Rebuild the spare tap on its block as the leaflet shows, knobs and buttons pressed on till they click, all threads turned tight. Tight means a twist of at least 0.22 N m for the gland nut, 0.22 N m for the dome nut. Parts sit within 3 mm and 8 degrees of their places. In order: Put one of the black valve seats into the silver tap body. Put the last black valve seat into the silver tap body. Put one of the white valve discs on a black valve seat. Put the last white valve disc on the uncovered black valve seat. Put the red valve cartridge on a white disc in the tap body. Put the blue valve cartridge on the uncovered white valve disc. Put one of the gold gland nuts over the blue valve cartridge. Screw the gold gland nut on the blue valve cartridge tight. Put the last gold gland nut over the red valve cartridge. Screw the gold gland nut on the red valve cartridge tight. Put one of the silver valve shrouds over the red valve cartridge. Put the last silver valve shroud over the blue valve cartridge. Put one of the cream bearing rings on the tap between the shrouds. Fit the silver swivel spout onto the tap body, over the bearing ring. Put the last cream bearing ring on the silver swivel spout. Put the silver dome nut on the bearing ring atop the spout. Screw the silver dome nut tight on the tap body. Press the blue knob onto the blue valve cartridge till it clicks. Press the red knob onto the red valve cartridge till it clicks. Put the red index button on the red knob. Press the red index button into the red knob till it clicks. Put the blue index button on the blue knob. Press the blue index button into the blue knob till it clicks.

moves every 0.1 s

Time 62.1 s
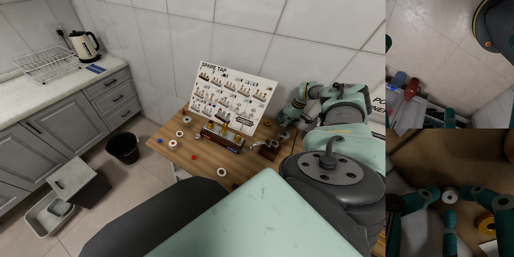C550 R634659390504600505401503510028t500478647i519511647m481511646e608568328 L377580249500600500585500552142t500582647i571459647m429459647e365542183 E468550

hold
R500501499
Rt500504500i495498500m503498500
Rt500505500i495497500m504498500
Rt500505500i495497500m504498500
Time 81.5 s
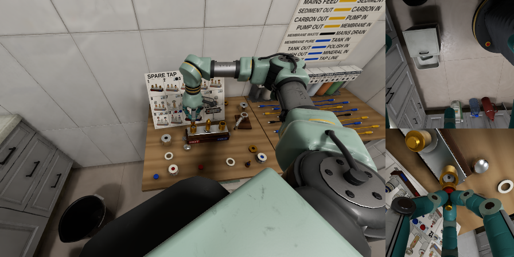C550 R502623369500600500417500444003t500489646i508504647m492504646e570559351 L378580249500600500585500552142t500582647i571459647m429459647e365542183 E468550

hold
hold
R501502499
R501505499
R501511499
R501515499
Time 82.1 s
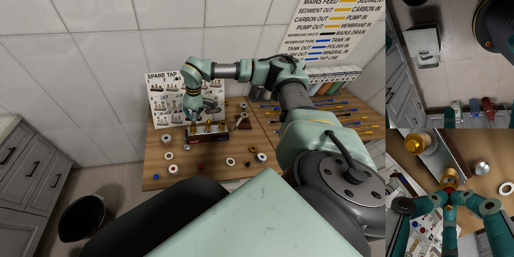C550 R503626369500600500417500444003t500489646i508504647m492504646e571560351 L378580249500600500585500552142t500582647i571459647m429459647e366542183 E468550

R500514499
R500511499
R501508499
R501506499
R501505499
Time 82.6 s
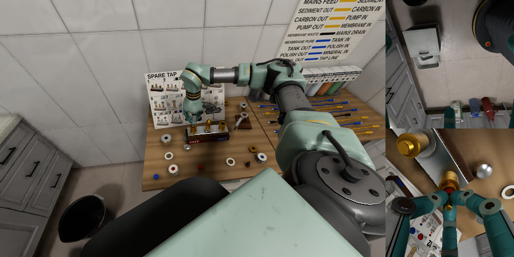C550 R503630369500600500417500444003t500489646i508504647m492504646e570562350 L378580249500600500585500552142t500582647i571459647m429459647e366542183 E468550

R501504500
R501504500
R501504500
R501503499
hold
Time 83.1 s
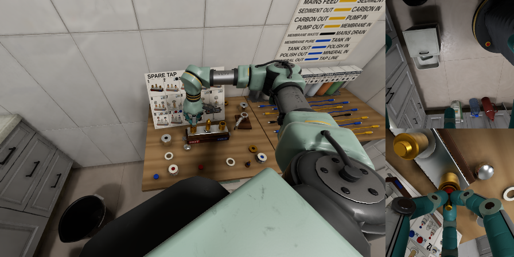C550 R503632369500600500417500444003t500489646i508504647m492504646e570563350 L378580249500600500585500552142t500582647i571459647m429459647e366542182 E468550

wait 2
R501499499t500505498i494496497m505497497
Rt500502499i498499499m502499499
Rt500499500i501500500m499500500
Rt500498500i502501500m498501500
Rt500497500i503501500m497502500
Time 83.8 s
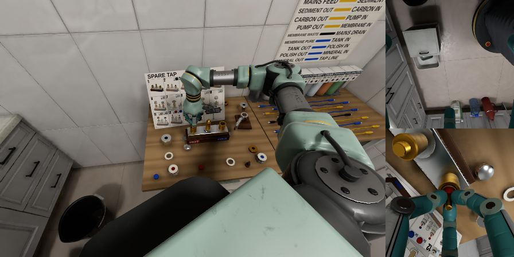C550 R503632369500600500417500444006t500487647i509505647m491505647e570564350 L378580249500600500585500552142t500582647i571459647m429459647e366542183 E468550

Rt500496500i504502500m496502500
Rt500495500i506503500m495503500
Rt500497500
hold
Ri501501500
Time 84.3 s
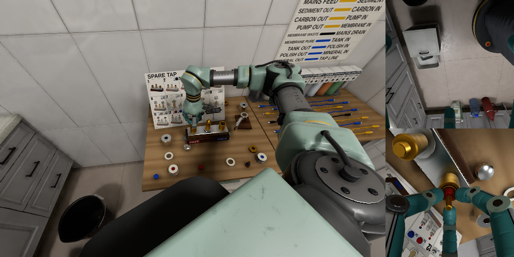C550 R503632369500600500417500444019t500482647i515508647m485508647e570564350 L378580249500600500585500552142t500582647i571459647m429459647e366542183 E468550

hold
hold
R501488499
R503477498
R514469491
R529469482
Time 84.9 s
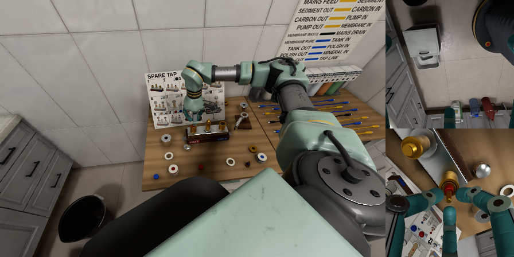C550 R504626368500600500417500444019t500482647i515508647m485509647e571561350 L378580249500600500585500552142t500582647i571459647m429459647e366542182 E468550

R545480471
R557493464
R563505459
R566513458
R566517458
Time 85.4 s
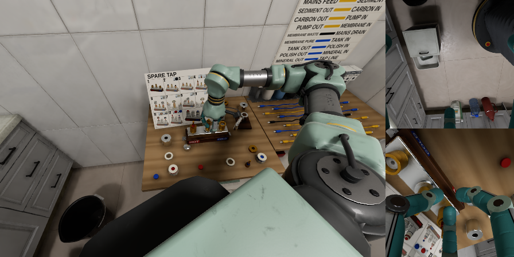C550 R525626354500600501417500444019t500482647i515508647m485509647e592559342 L378580249500600500585500552142t500582647i571459647m429459647e365542183 E468550

R565519458
R564520458
R564521458
R563522458
R562523459
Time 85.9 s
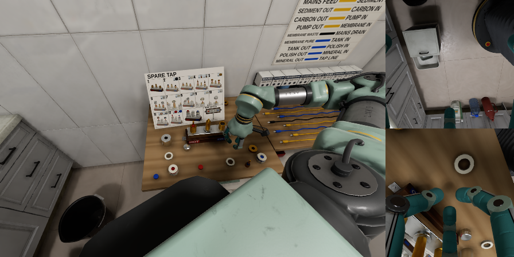C550 R549634339500600500417500444019t500482647i515508647m485509647e614558324 L377580249500600500585500552142t500582647i571459647m429459647e365542183 E468550

R556523463
R549522468
R537520475
R527518482e513495479 Le500499501
R516513489
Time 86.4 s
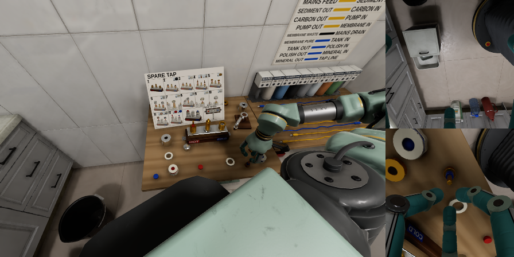C550 R565642329500600500417500444019t500482647i515508647m485509647e625552308 L377580249500600500585500552142t500582647i571459647m429459647e365541183 E468550

hold
hold
hold
hold
R501506499
R501514500
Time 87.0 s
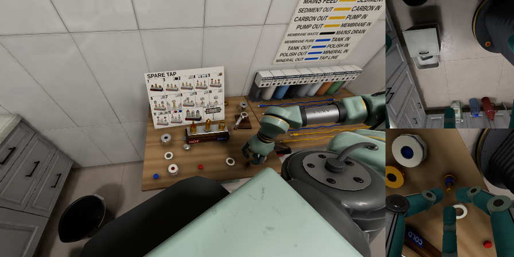C550 R567644328500600500417500444019t500482647i515508647m485509647e626552307 L377579249500600500585500552142t500582647i571459647m429459647e365541183 E468550

R501520500
R500522500
R501521499
R501517498
R500511499
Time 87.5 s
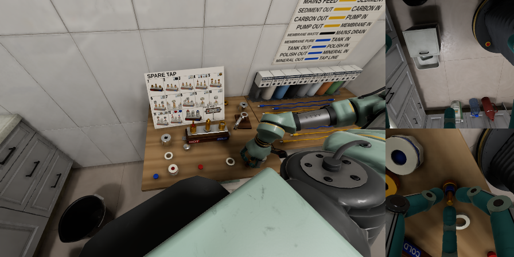C550 R567652328500600500417500444019t500482647i515508647m485509647e624555310 L377579249500600500585500552142t500582647i571459647m429459647e365541183 E468550

hold
hold
Rt500504500i495498500m504498500
Rt500505500i495497500
Rt500505500i494497500m505498500
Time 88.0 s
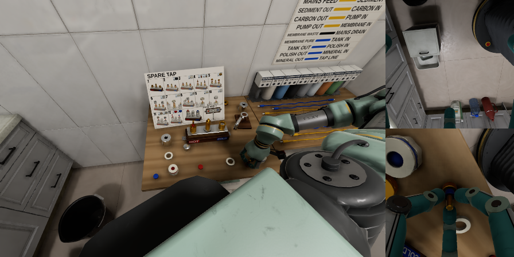C550 R567653328500600500417500444013t500485647i512507647m487507647e623555311 L377579249500600500585500552142t500582647i571459647m429459647e365541183 E468550

Rt500505500i494497499m505497500
Rt500505500i494497499m505497500
Rt500505500i495497500m505497500
Rt500502499i497498498m503498498
Rt500505497i492495495m507496495
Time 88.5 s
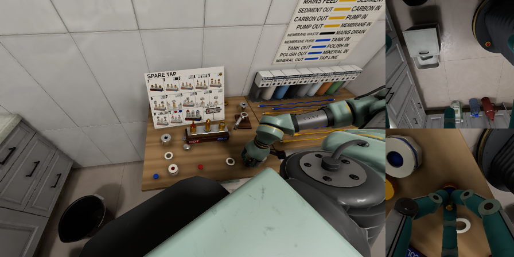C550 R567653328500600500417500444004t500489648i508505648m491505648e623555311 L377579249500600500585500552142t500582647i571459647m429459647e365541183 E468550

Rt500508494i488493491m511494492
Rt500509495
Ri489494493
hold
Rm510494494
hold
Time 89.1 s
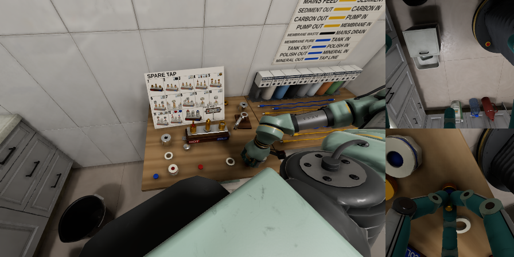C550 R567653328500600500417500444003t500490646i507504646m492505646e623555311 L377579249500600500585500552142t500582647i571459647m429459647e365541183 E468550

hold
R500491500
R499483502
R494473511
R488468521
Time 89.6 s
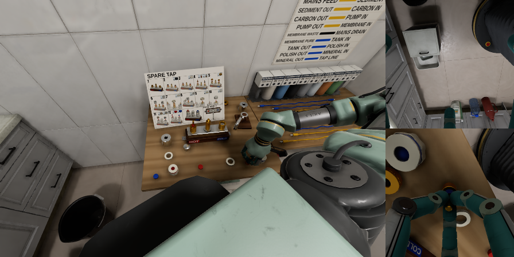C550 R566649330500600500417500444003t500490646i507504646m492505646e624554310 L377579249500600500585500552142t500582647i571459647m429459647e365541183 E468550

R480464533
R474463542
R471463548
R469464551
R468465552
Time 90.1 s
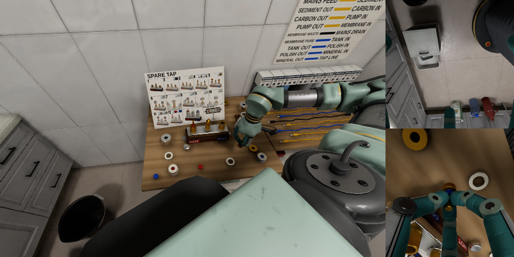C550 R556635346500600500417500444003t500490646i507504646m492505646e619556317 L377579249500600500585500552142t500582647i571459647m429459647e365541183 E468550

R468466553e467502539
R468468552500500499500
R469470550
R472475546
R476480540
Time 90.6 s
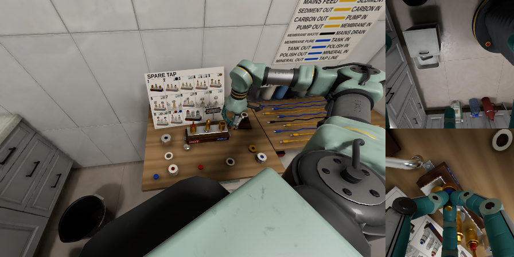C550 R545625366501600500417501444003t500490646i507504646m492505646e607557331 L377580249500600500585500552142t500582647i571459647m429459647e365541183 E468550

R481488532
R486495523
R492500514
hold
R499500502501500500500
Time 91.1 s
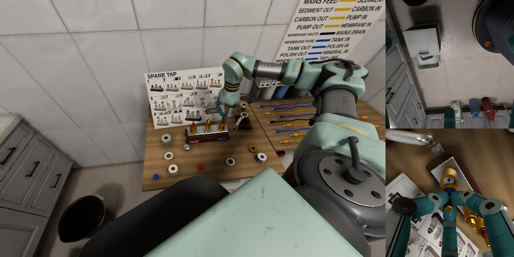C550 R540624373501600500417501444003t500490646i507504646m492505646e600557336 L378580249500600500585500552142t500582647i571459647m429459647e365541182 E468550

hold
hold
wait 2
R500501499
R500505499
R500511499
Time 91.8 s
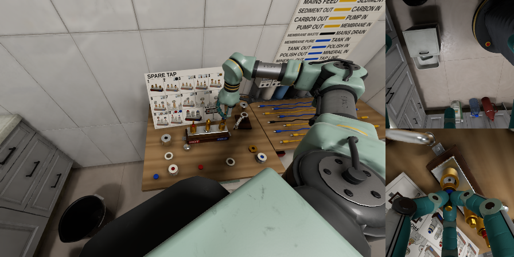C550 R540624374501600500417501444003t500490646i507504646m492505646e599557337 L378580249500600500585500552142t500582647i571459647m429459647e365541182 E468550

R500515499
R500514499
R500511499
R500508499
R500506499
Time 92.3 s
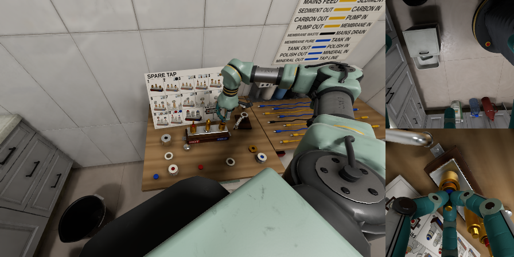C550 R540629374501600500417501444003t500490646i507504646m492505646e599559337 L378580249500600500585500552142t500582647i571459647m429459647e365541182 E468550

R501504499
R501503499
R501504499
R500505499
hold
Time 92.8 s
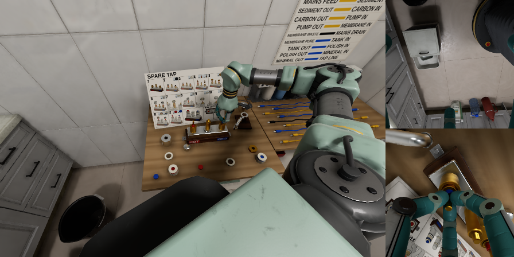C550 R540632374501600500417501444003t500490646i507504646m492505646e599560337 L378580249500600500585500552142t500582647i571459647m429459647e365541183 E468550

hold
hold
hold
R501499499t500507497i492495496m507495496
Rt500502499i497498499m503498499
Rt500499500i501500500m499500500
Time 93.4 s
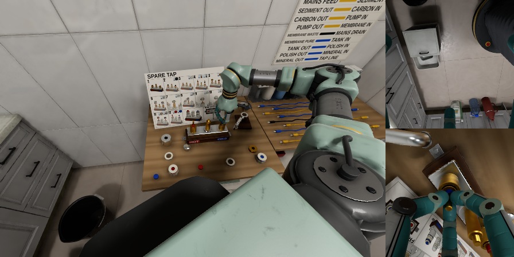C550 R540632374501600500417501444004t500489647i508505647m491505647e599560337 L378580249500600500585500552142t500582647i571459647m429459647e365541183 E468550

Rt500498500i502501500m498501500
Rt500497499i503502499m497502499
Rt500496500i503502500m496502500
Rt500495500i505503500m495503500
Rm497502500
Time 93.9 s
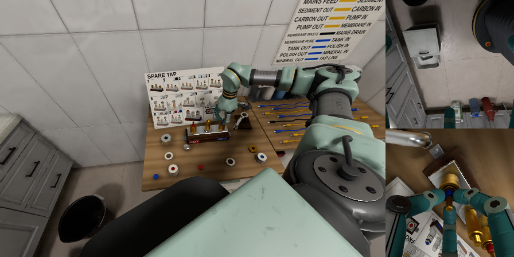C550 R540632374501600500417501444015t500484647i513507647m486508646e599560337 L378580249500600500585500552142t500582647i571459647m429459647e365541182 E468550

hold
Ri502501500
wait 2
R500487499500496500500
R502477498500491500500t500496500i504502500m496502500
R513471492500479500500t500487500i511507500m488507500
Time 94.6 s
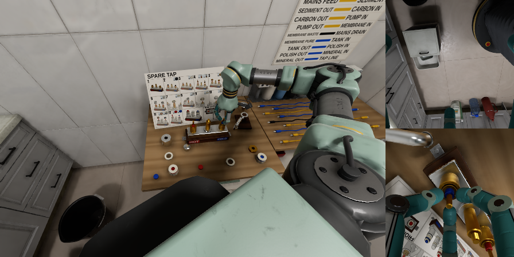C550 R540630374501600500419501441020t500482646i516509647m485509646e599559337 L378580249500600500585500552142t500582647i571459647m429459647e365541182 E468550

R527475483500468500500t500483500i515509500m485509500
R542492474500459501500i512507500
R552510468500453501500
R557526465499450501500
R558534465499449500500
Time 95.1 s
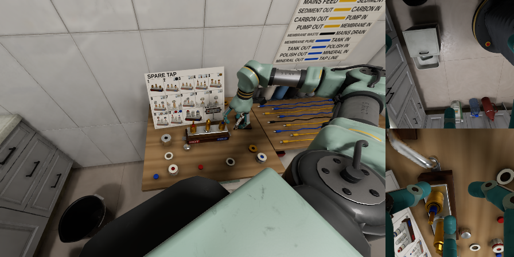C550 R554628365500600501458501409053t500465647i530517647m470517646e612556326 L378580249500600500585500552142t500582647i571459647m429459647e365541183 E468550

R557539466499449500500
R554540467500451500500
R548538470500455500500
R541535474500460500500
R531530480500467500500
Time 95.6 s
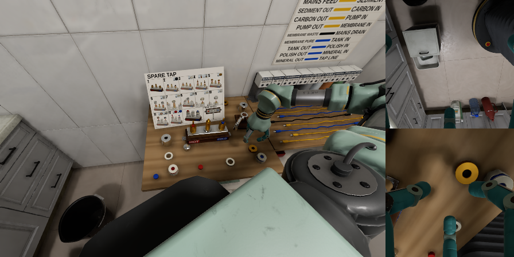C550 R574643354500600500519500402054t500465647i530517647m470517646e623554312 L377580249500600500585500552142t500582647i571459647m429459647e365541183 E468550

R522526486500475500500
R513517491500484500500
hold
hold
hold
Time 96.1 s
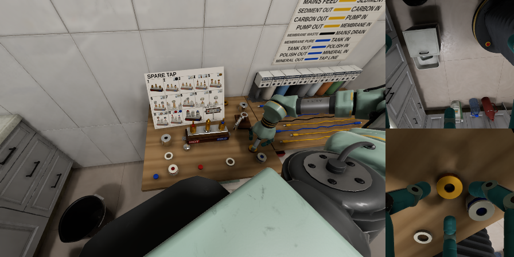C550 R579650350500600500541500409054t500465647i530517647m470518646e624554310 L377580249500600500585500552142t500582647i571459647m429459647e365541183 E468550

hold
hold
hold
hold
R499499500
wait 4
R500506498
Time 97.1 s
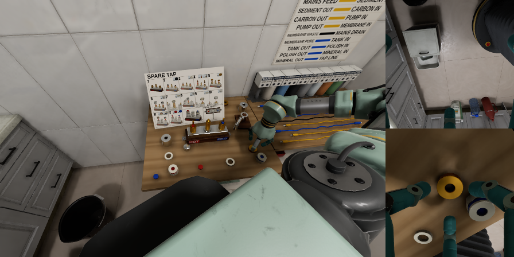C550 R579650350500600500541500409054t500465647i530517647m470518646e624554310 L377580249500600500585500552142t500582647i571459647m429459647e365541183 E468550

R500513498
R500520498
R500523499
R500521499
R500517499
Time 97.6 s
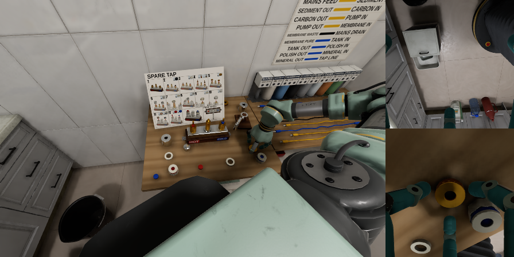C550 R579657350500600500541500409054t500465647i530517647m470518646e622556313 L377580249500600500585500552142t500582647i571459647m429459647e365541183 E468550

R501511498
hold
hold
Rt500504500i496498500m503498500
R500499499t500505500
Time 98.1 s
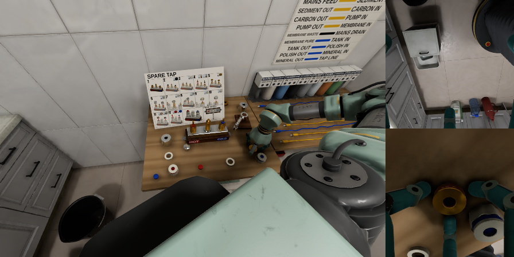C550 R579660350500600500541500409053t500466647i530517647m470517646e621557314 L377580249500600500585500552142t500582647i571459647m429459647e365541183 E468550

Rt500505500i495497500m504498500
Rt500505500i496497500m503498500
Rt500505500i496497500m503498500
Rt500505500i495497500m503498500
Rt500499500i499500500m503498501
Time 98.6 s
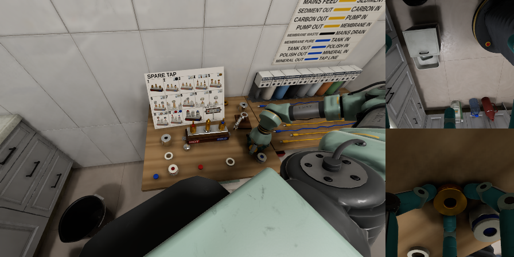C550 R579660350500600500541500409039t500473647i524514647m476514646e621557314 L377580249500600500585500552142t500582647i571459647m429459647e365541183 E468550

Rt500499500m503498501
Rt500502499i498499499m501500500
Rt500508498i491495497m506497497
Rt500512496i485492494m512493494
Ri487492495
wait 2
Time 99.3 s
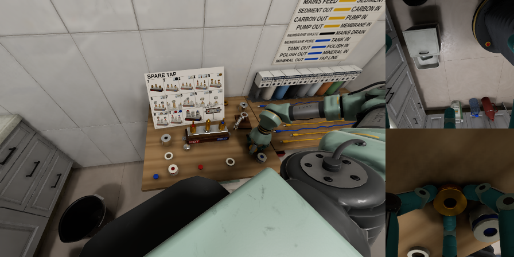C550 R579660350500600500541500409036t500474646i523514647m477513646e621557314 L377580249500600500585500552142t500582647i571459647m429459647e365541183 E468550

R499490500500492500500m510494496
R497481501500483500500
R490470506500467500500
R482464510500454500500
R475461515500444500500i487491494m511494495
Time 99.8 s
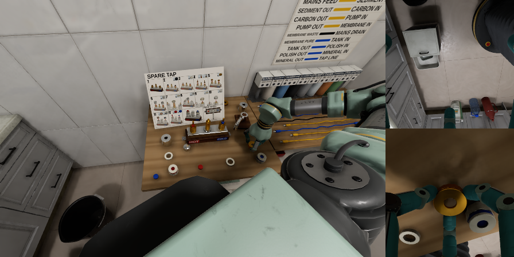C550 R576652352500600500569500427036t500474646i523514647m477513646e622556313 L377580249500600500585500552142t500582647i571459647m429459647e365541183 E468550

R470461517500439500500t500511496i485490494m513493495
R467461519500437500500t500513495i484490492m515493494
R466462519500436500500i483489492m515492494
R466463520500436500500t500514495
R465464520500435501500e481501525
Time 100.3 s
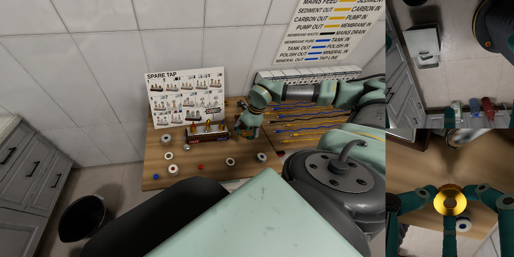C550 R564638359500600500600500501036t500474646i523514646m478513646e618556318 L377580249500600500585500552142t500582647i571459647m429459647e365541183 E468550

R465464521500435500500e478499527
R464465521500435500500e475497529
R463466521500436500500e472496530
R462468521500436500500e470495530
R462471522500438500500e468494530
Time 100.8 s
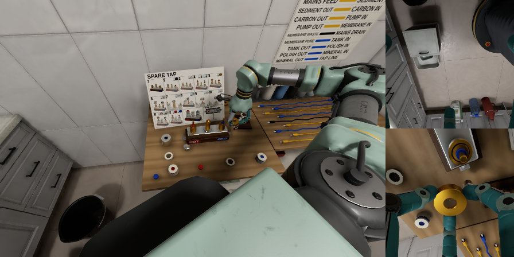C550 R550626368500600500565500576036t500475646i523514646m478513646e609556328 L377580249500600500585500552142t500582647i571459647m429459647e365541183 E468550

R463477521500441500500e468492529
R470490517500450500500
R479501512500460500500
R488505507500474500500
R495504502500485500500
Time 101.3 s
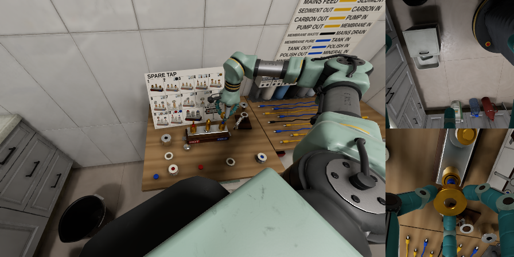C550 R540624373500600500513500599036t500475646i523514646m478513646e600554336 L378580249500600500585500552142t500582647i571459647m429459647e365541182 E468550

hold
hold
R500499499
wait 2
R500501500
R501505500
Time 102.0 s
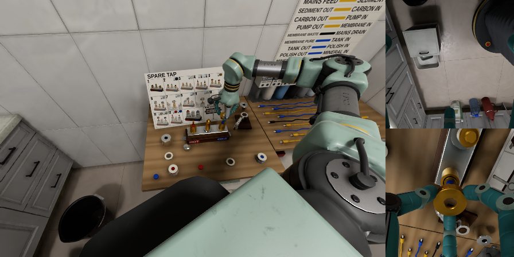C550 R540624374500600500510500600036t500475646i523514646m478513646e599554337 L378580249500600500585500552142t500582647i571459647m429459647e365541182 E468550

R501509499
R501513499
R501515499m515493494
R501517499
R500517499
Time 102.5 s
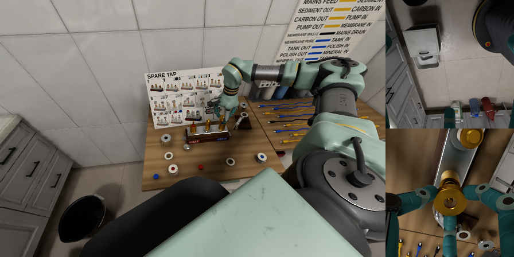C550 R540629374500600500510500599036t500475646i523514647m478513646e599556337 L378580249500600500585500552142t500582647i571459647m429459647e365541182 E468550

R500516499
R500513499
R501510499
R501507499
R501506499
